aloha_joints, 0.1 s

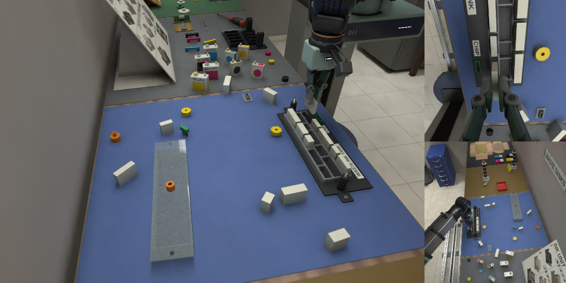R joints 39 97 87 92 0 -97 -39, 542 -402 85, 0 0 -100, 0 -100 0, 7. Torso joints 567. Base. Camera 1093 -734 480, -74 11 -66, 17 98 -2
[0.685, 1.691, 0.087, 0.092, -0.001, -1.690, -0.685, 0.08, 0.567, 0.000, 0.000, 0.000]

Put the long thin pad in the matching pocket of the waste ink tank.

[0.685, 1.682, 0.087, 0.092, 0.000, -1.681, -0.687, 0.06, 0.567, 0.000, 0.000, 0.000]
